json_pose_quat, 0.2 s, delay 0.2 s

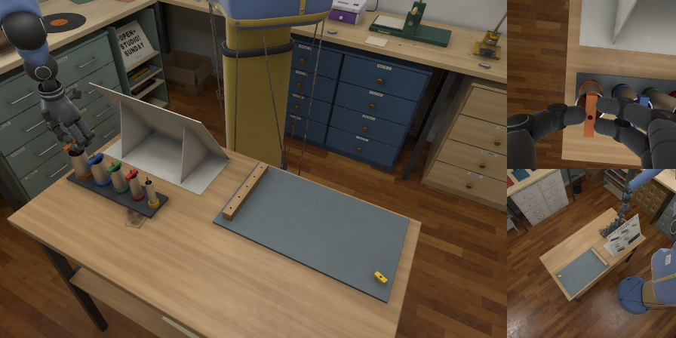R 366 -751 134, 0 0 -100, 67 74 0, 10, tips 0 -18 158, 15 15 160, -15 14 160. Base. Camera 1317 -474 853, -68 22 -70, 28 96 3
{"arm": {"position": [0.366, -0.751, 0.134], "rotation": [0.000, 0.359, 0.933, 0.001], "gripper": 0.010, "thumb": [0.000, -0.018, 0.158], "index": [0.015, 0.015, 0.160], "middle": [-0.015, 0.014, 0.160]}, "base": [0.000, 0.000, 0.000]}

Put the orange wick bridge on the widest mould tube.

{"arm": {"position": [0.366, -0.751, 0.128], "gripper": 0.000, "thumb": [0.000, -0.015, 0.157], "index": [0.015, 0.011, 0.158], "middle": [-0.015, 0.010, 0.158]}}
